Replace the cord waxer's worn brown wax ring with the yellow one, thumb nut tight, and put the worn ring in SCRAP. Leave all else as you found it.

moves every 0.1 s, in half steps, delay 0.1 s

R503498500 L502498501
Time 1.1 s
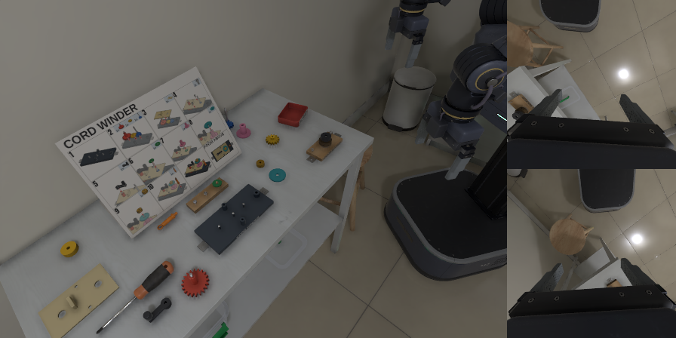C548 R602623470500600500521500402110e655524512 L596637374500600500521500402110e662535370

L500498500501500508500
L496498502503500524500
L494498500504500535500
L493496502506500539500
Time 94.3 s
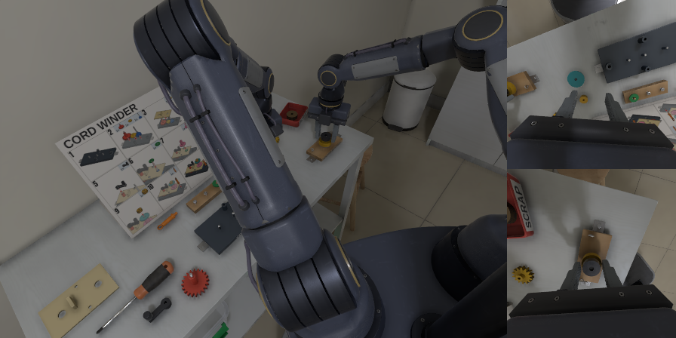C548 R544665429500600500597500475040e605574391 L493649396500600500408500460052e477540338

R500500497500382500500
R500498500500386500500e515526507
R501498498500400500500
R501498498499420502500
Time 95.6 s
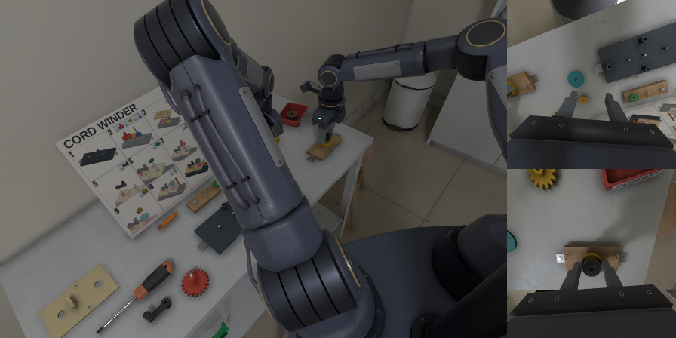C548 R544665429500600500562500578031e608580393 L493648396500600500408500460052e477540338

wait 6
R500496497
hold
hold
R500496497502536501500
R500496497502574501500
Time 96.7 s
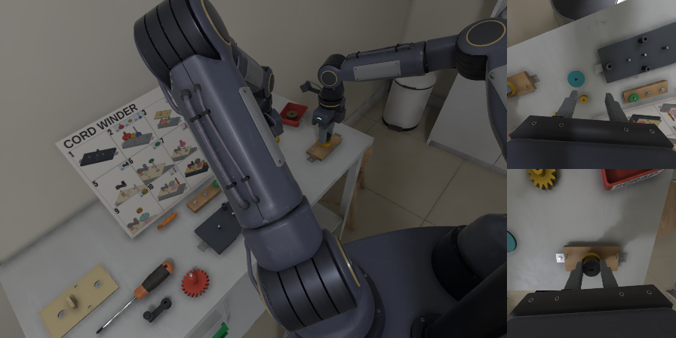C548 R544665429500600500568500573030e608579393 L493648396500600500408500460052e477540338

R500496497500602500500
R500496497500610500500
R500496497500616500500e487488497
R500496497500618500500
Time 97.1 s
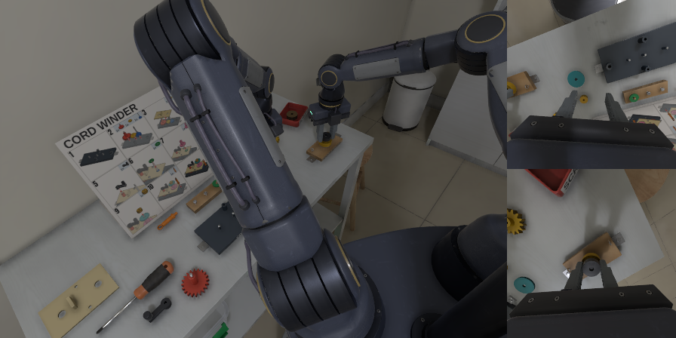C548 R544665429500600500600500507030e606575392 L493648396500600500408500460052e477539338

R500496497500618500500
R500496497500616500500
R500496497500616500500
R500496497500618500500e484486494
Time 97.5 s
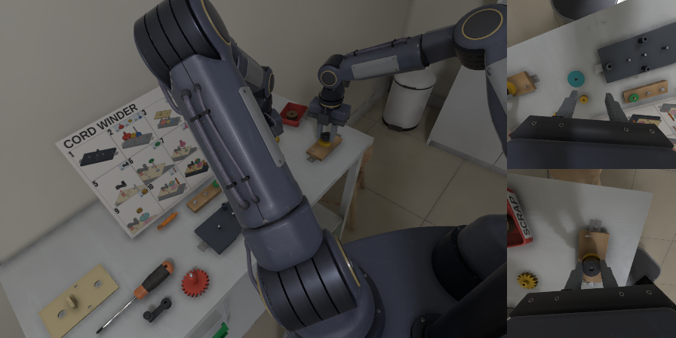C548 R544665429500600500573500431030e603571390 L493648396500600500408500460052e477539338

R500496497500620500500
R500496497500616500500
R500496497500614500500
R500496497500616500500
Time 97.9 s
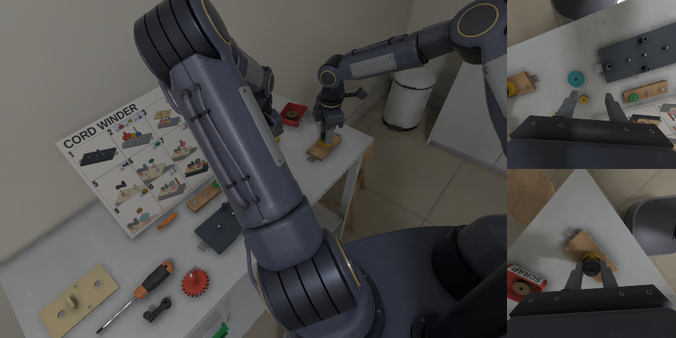C548 R544665429500600500498500400030e599567388 L493648396500600500408500460052e477539338

R500496497500618500500
R500496497500618500500e478490492
R500496497500618500500
R500496497500618500500
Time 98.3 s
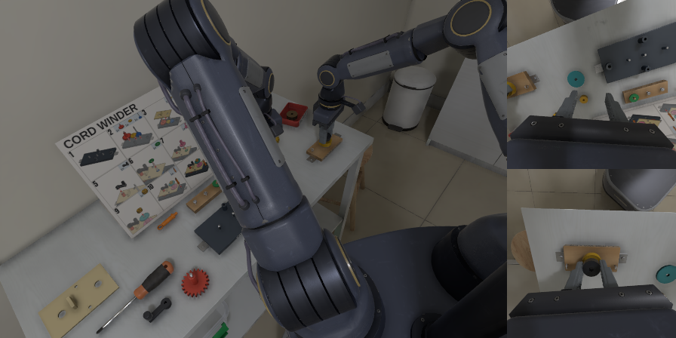C548 R544665429500600500424500435030e595564386 L493649396500600500408500460052e477540338

R500496497500616500500
R500496497500616500500
R500496497500618500500
R500496497500616500500
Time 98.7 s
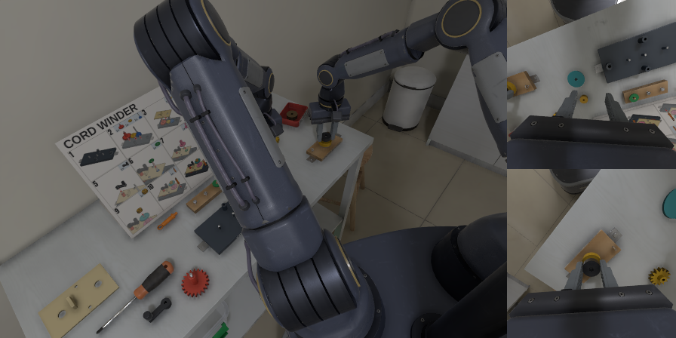C548 R544665429500600500401500511030e589561383 L493648396500600500408500460052e477540338

R500496497500616500500e475492489
R500496497500616500500
R500496497500616500500
R500496497500618500500
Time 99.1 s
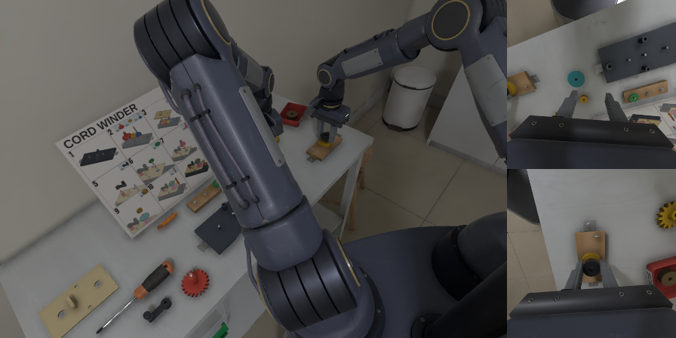C548 R544665428500600500441500581030e584559380 L493648396500600500408500460052e477539338

R500496497500616500500
R500496497500614500500
R500496497500606500500
R500496497500596500500
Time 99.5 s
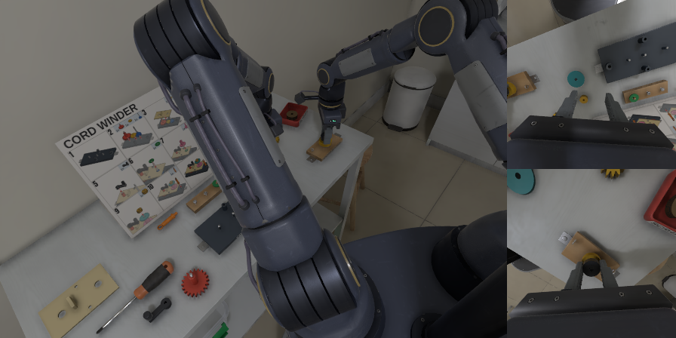C548 R544665428500600500516500599031e577558376 L493649396500600500408500460052e477539338

R501496498500586500500
R503496497500576500500e485502493
R503496497500564500500
R504496495498550499500
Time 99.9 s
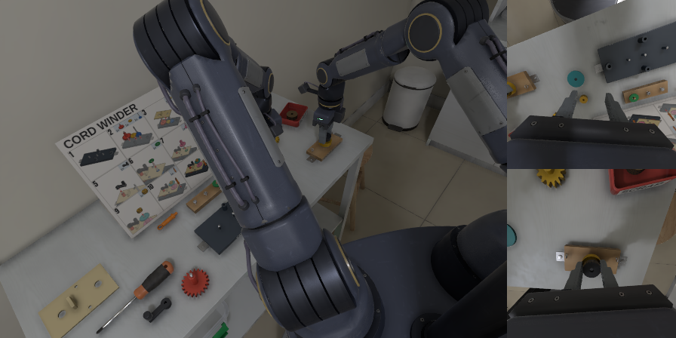C548 R544665429500600500563500577031e573557374 L493649396500600500408500460052e476540338

R501496496498530499500e482504493
hold
R501498496
hold
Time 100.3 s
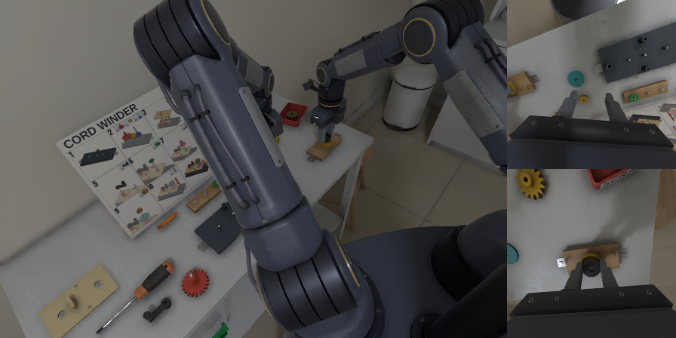C548 R544665429500600500573500568031e571558373 L493648396500600500408500460052e477540338

R501498496500500500519
hold
hold
hold
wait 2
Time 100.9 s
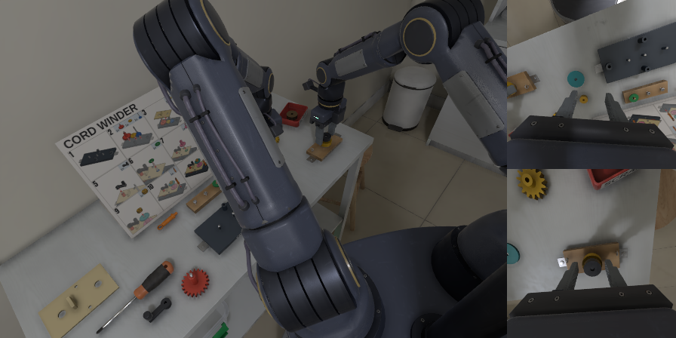C548 R543665428500600500573500568050e571557373 L493648396500600500408500460052e477540338

R503496500
R501480498
R503460497
R505436491500498500500
R512422484500494500500
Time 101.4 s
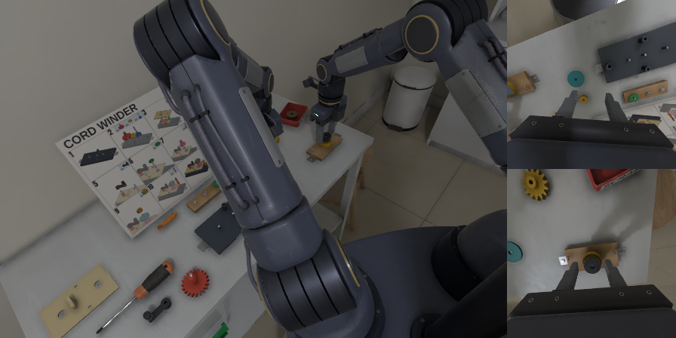C548 R544660428500600500573500569050e573553371 L493649396500600500408500460052e477540338

R519420466500488500500
R529426451500482500500
R529444451500482500500
R523462462500484500500
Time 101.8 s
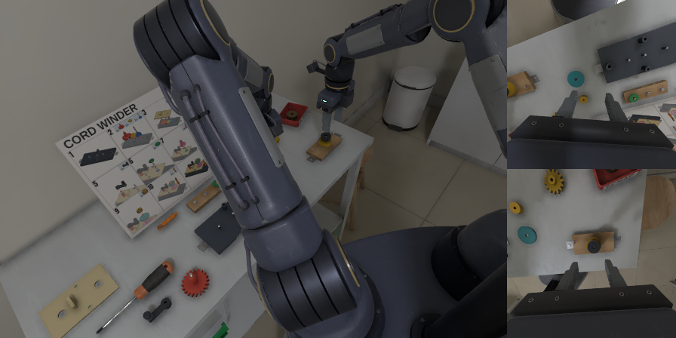C548 R548644421500600500566500575050e579541362 L493649396500600500408500460052e476540338

R511482478
hold
hold
hold
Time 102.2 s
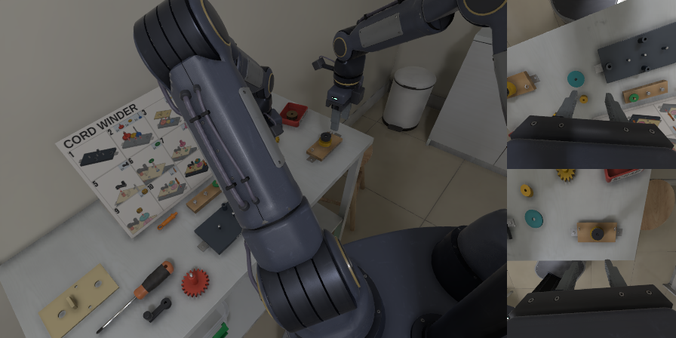C548 R550641417500600500562500578050e581538360 L493649396500600500408500460052e476540338

hold
hold
R503500500
hold
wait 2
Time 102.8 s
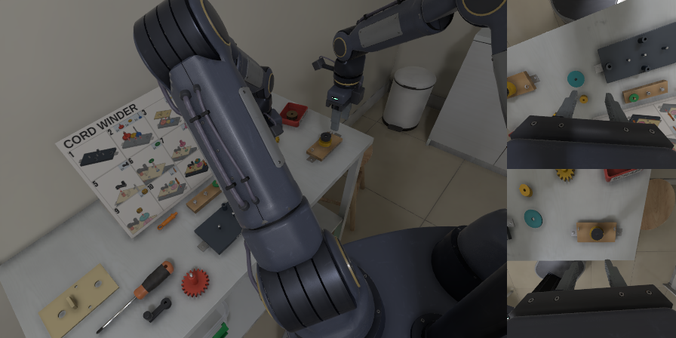C548 R550641418500600500562500578050e581538360 L493648396500600500408500460052e477540338

hold
hold
hold
hold
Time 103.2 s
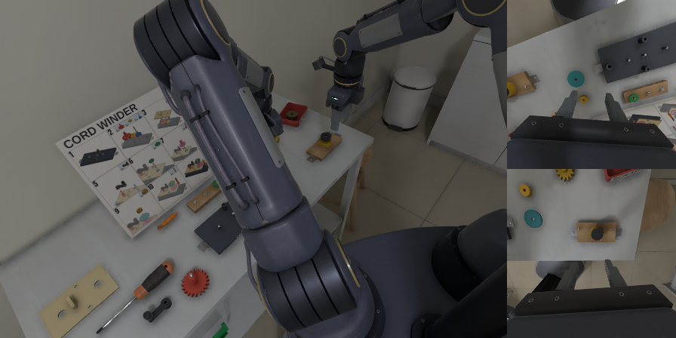C548 R550641418500600500562500578050e581538360 L493648396500600500408500460052e477540338

hold
hold
hold
hold
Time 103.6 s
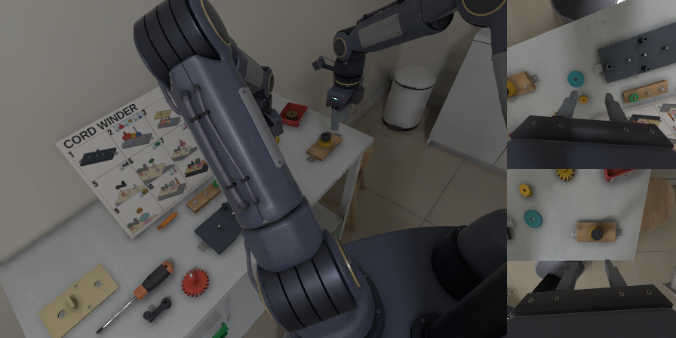C548 R550641418500600500562500578050e581538360 L493648396500600500408500460052e477540338

done
